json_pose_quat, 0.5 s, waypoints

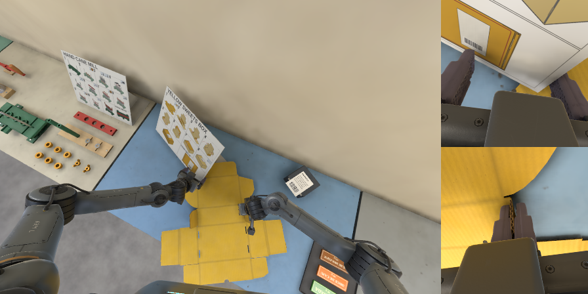R 258 -110 28, 1 10 -99, 20 -98 -10, 7. L 394 155 46, 51 -17 -84, -42 -91 -7, 94. Base. Camera 216 6 944, 36 4 -93, 10 -99 0
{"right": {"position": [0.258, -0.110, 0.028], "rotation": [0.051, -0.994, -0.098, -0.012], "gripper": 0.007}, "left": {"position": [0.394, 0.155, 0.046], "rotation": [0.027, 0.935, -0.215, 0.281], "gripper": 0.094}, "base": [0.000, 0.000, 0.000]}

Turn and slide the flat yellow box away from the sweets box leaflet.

{"right": {"position": [0.252, -0.124, 0.023], "rotation": [0.032, -0.995, -0.091, -0.008], "gripper": 0.000}, "left": {"position": [0.404, 0.169, 0.047], "rotation": [0.013, 0.938, -0.200, 0.284]}}
